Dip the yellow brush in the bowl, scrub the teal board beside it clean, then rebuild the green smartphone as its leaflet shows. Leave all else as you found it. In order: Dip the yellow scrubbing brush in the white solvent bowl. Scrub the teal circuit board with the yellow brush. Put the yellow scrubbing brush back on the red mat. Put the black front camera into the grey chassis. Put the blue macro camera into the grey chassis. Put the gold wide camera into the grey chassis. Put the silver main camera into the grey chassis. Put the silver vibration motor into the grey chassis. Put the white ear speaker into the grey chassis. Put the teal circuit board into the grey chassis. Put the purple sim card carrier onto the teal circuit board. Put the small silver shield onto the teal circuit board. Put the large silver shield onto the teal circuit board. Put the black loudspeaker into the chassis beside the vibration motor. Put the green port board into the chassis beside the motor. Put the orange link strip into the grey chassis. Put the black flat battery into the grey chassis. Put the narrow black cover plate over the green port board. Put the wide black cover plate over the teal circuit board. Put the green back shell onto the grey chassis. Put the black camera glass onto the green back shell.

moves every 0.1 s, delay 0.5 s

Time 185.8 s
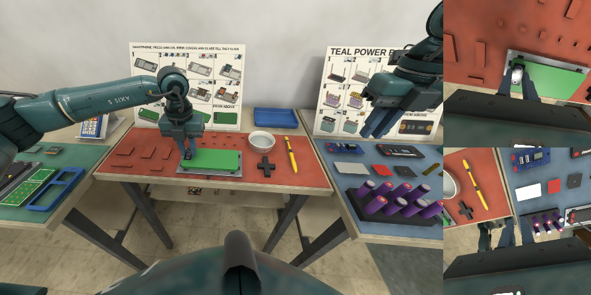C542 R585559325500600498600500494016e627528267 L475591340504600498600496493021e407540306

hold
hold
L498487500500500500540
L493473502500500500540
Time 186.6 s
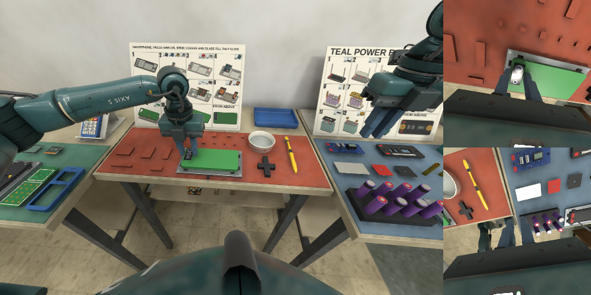C543 R583560319500600498600500492016e624528261 L473590336504600498600496491033e405540304

L483487504500500501540
L495495502500500501532
L500500500
hold
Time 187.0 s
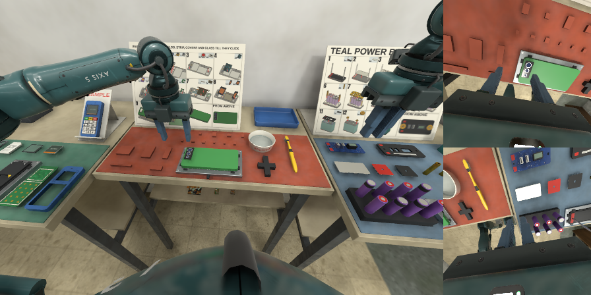C542 R585559325500600498600500494016e627528267 L465575343501600499600499493069e402532303

hold
hold
hold
hold
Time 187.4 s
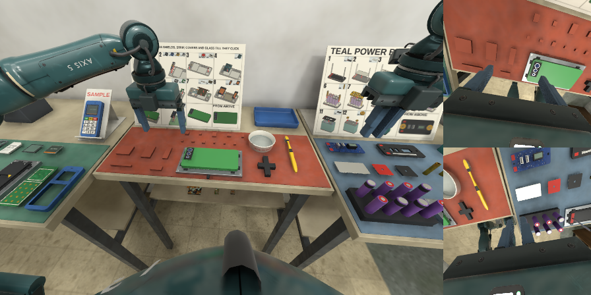C543 R583559319500600498600500492016e624528261 L459572341500600498600500491105e398531300

hold
hold
hold
L509509498500500500460
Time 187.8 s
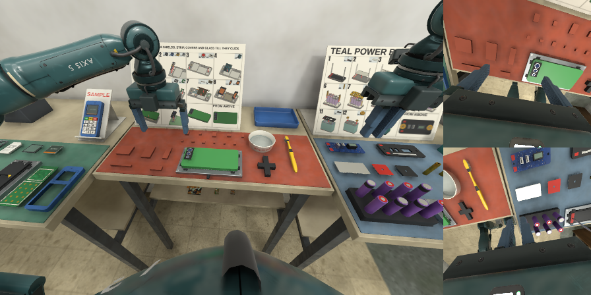C543 R583559319500600498600500492016e624528261 L459572341500600498600500491110e398531300

L519519495500500500460
L529529493500501500460
L532531492500501499460
L527530492500500500460
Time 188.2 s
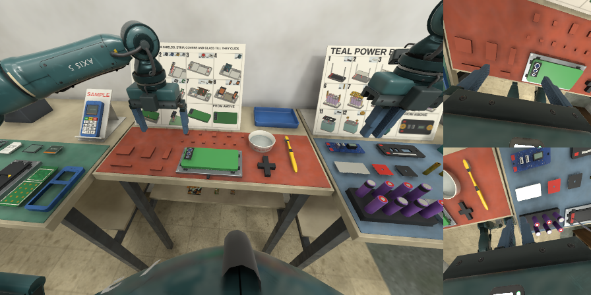C543 R583559319500600498600500492016e624528261 L459572341500600498600500491110e398531300

L518523495500500500460
L509513498500500500460
L503505499500500499460
L500502500500500499460
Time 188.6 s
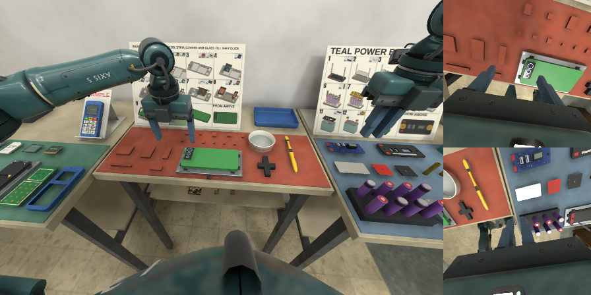C542 R585559325500600498600500494016e627528267 L471582341500600498600500492078e406535305

L499503500500500500460
L499504500500500500467
L500504500
L500504500
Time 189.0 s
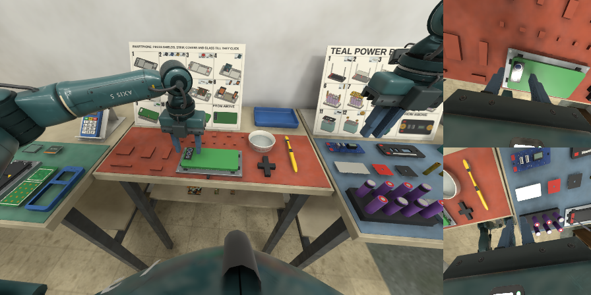C543 R583559319500600498600500492016e624528261 L474589336500600498600500491042e407538305

L500504500
hold
L500502500
hold
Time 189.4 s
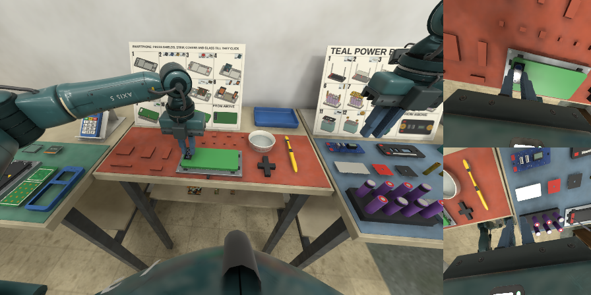C542 R585559325500600498600500494016e627528267 L475590340501600498600499492006e409538307

hold
L500496500
L500491500
L500491500
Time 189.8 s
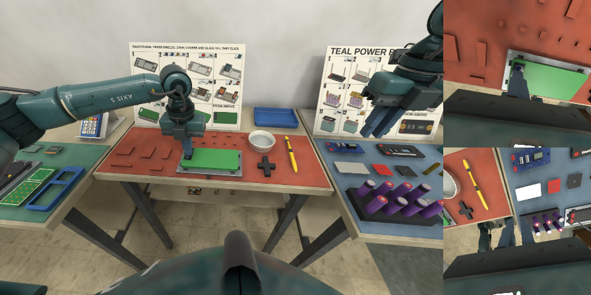C542 R585559325500600499600500494016e627528268 L475590340500600499600499492000e409539307

hold
hold
hold
L496489501500500500540
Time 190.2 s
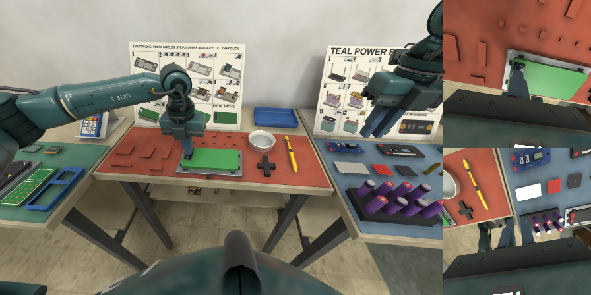C543 R583559319500600498600500492016e624528261 L473589337500600498600499490000e406538305

L489478503500500500540
L477470506500500500540
L468470509500500500540
L468474509500500500540
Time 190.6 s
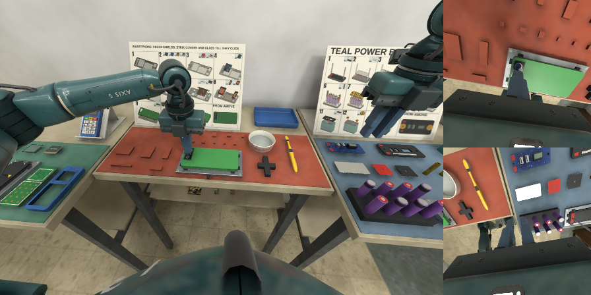C543 R583559319500600498600500492016e624528261 L473588336500600498600499490000e406538305

L476480506500500501540
L487489503500500501540
L495496501500500500540
L499500500500500500540
